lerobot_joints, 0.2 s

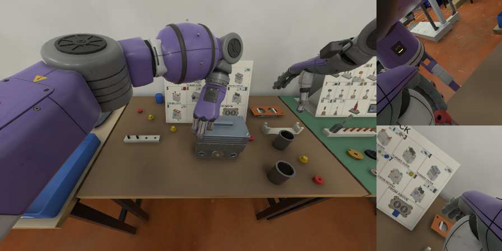R joints 138 73 -95 109 77 -71 39, 536 -318 1043, 0 0 -100, 100 0 0, 96, tips 15 -20 119, 21 113 120, 4 114 121, -12 115 117. L joints 127 -3 -97 59 125 -115 -132, 456 -38 976, 2 4 -100, 95 -32 0, 19, tips 17 -28 124, 23 -62 125, 6 -63 124, -10 -43 56. Torso joints 383. Base. Head 0 45. Camera 183 0 1265, 71 0 -71, 0 -100 0
{"right_j1.pos": 138.4, "right_j2.pos": 72.6, "right_j3.pos": -94.5, "right_j4.pos": 109.3, "right_j5.pos": 77.0, "right_j6.pos": -71.4, "right_j7.pos": 39.2, "right_grip.pos": 100, "right_thumb_x.pos": 14.9, "right_thumb_y.pos": -19.8, "right_thumb_z.pos": 119.1, "right_index_x.pos": 20.8, "right_index_y.pos": 113.0, "right_index_z.pos": 120.0, "right_middle_x.pos": 4.0, "right_middle_y.pos": 113.7, "right_middle_z.pos": 121.2, "right_ring_x.pos": -12.2, "right_ring_y.pos": 114.6, "right_ring_z.pos": 117.4, "left_j1.pos": 127.1, "left_j2.pos": -3.3, "left_j3.pos": -97.5, "left_j4.pos": 58.8, "left_j5.pos": 125.1, "left_j6.pos": -114.9, "left_j7.pos": -131.9, "left_grip.pos": 20, "left_thumb_x.pos": 17.0, "left_thumb_y.pos": -28.2, "left_thumb_z.pos": 124.1, "left_index_x.pos": 23.5, "left_index_y.pos": -61.9, "left_index_z.pos": 124.8, "left_middle_x.pos": 5.9, "left_middle_y.pos": -63.4, "left_middle_z.pos": 124.1, "left_ring_x.pos": -10.1, "left_ring_y.pos": -42.7, "left_ring_z.pos": 55.8, "t1.pos": 383.1, "forward.pos": 0.0, "left.pos": 0.0, "turn_left.pos": 0.0, "pan.pos": 0.0, "tilt.pos": 45.0}

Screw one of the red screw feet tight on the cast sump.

{"right_j1.pos": 138.4, "right_j2.pos": 72.6, "right_j3.pos": -94.5, "right_j4.pos": 109.3, "right_j5.pos": 77.0, "right_j6.pos": -71.4, "right_j7.pos": 39.2, "right_grip.pos": 100, "right_thumb_x.pos": 15.0, "right_thumb_y.pos": -19.1, "right_thumb_z.pos": 119.0, "right_index_x.pos": 21.0, "right_index_y.pos": 113.0, "right_index_z.pos": 119.4, "right_middle_x.pos": 4.0, "right_middle_y.pos": 112.8, "right_middle_z.pos": 121.4, "right_ring_x.pos": -12.3, "right_ring_y.pos": 114.6, "right_ring_z.pos": 117.4, "left_j1.pos": 126.8, "left_j2.pos": -2.4, "left_j3.pos": -96.8, "left_j4.pos": 59.1, "left_j5.pos": 126.5, "left_j6.pos": -113.4, "left_j7.pos": -127.3, "left_grip.pos": 19, "left_thumb_x.pos": 17.5, "left_thumb_y.pos": -27.6, "left_thumb_z.pos": 124.1, "left_index_x.pos": 24.0, "left_index_y.pos": -62.3, "left_index_z.pos": 124.8, "left_middle_x.pos": 5.9, "left_middle_y.pos": -63.9, "left_middle_z.pos": 124.7, "left_ring_x.pos": -10.1, "left_ring_y.pos": -42.6, "left_ring_z.pos": 56.1, "t1.pos": 383.1, "forward.pos": 0.0, "left.pos": 0.0, "turn_left.pos": 0.0, "pan.pos": 0.0, "tilt.pos": 44.9}
